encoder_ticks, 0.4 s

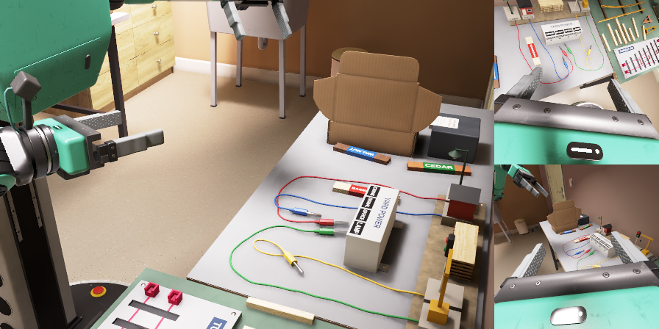R joints -3 52 3 136 -72 41 -47, 447 -187 317, 41 91 -7, 91 -41 11, 110. L joints 56 71 -35 141 80 -75 -138, 463 232 351, 55 -41 -73, -45 -88 15, 110. Torso joints 666. Camera 897 -744 645, -38 79 -49, 90 43 -1
2019,2637,2080,3593,1227,2512,1512,110,2684,2852,1652,3653,2958,1198,478,110,666

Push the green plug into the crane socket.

2021,2638,2079,3591,1227,2512,1513,110,2684,2810,1622,3650,2901,1177,506,110,666
